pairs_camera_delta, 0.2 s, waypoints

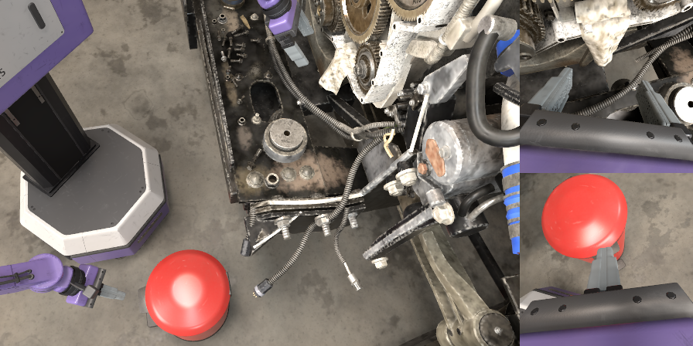R -371 320 1088, 58 44 69, -21 89 -40, 0. L 111 -318 1037, 53 47 71, -18 88 -45, 94. Camera 1632, 8 -41 -91

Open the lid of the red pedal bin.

R: position x=-31 y=-4 z=+35 rotation rx=-0.3 ry=+0.2 rz=+3.2 grip=+1 | L: position x=+0 y=+0 z=+0 rotation rx=+0.0 ry=+0.4 rz=+0.1
